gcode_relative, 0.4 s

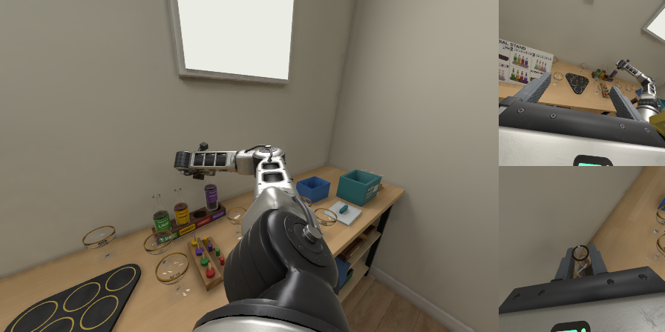R 360 -745 250, -2 -84 -54, -100 2 -1, 27. L 344 236 568, 52 -78 -33, -78 -60 19, 110. Base. Head -80 21. Camera 57 -92 545, 17 -92 -35, -98 -18 0

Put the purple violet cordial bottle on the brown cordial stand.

T1 G91 G1 X-0.2 Y-22.0 Z-8.5 A0.0 B0.0 C0.0 S0.1
